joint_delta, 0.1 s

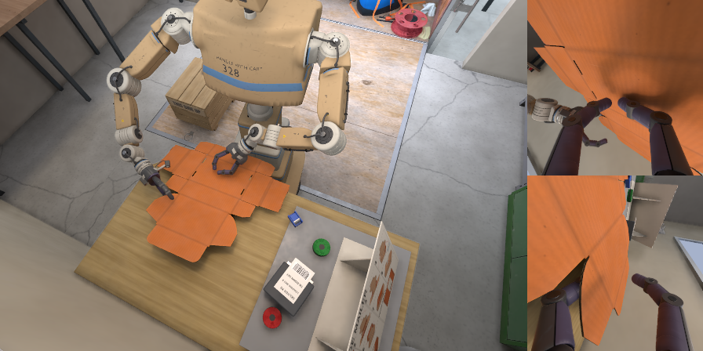R joints 63 41 -92 67 5 33 60, 573 -158 947, 48 85 -21, -1 25 97, 50, tips 0 -34 146, 0 33 147. L joints 75 16 -116 110 -2 -48 40, 390 -58 892, 52 -63 -58, 37 77 -52, 8, tips 0 12 145, 0 -13 147. Torso joints 518. Base. Camera 795 301 1833, -41 -16 -90, -29 96 -4

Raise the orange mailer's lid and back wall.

R512516490533498486478499t500501501i500500500 L489499490488525507480503t500502501i500500500 B500500500
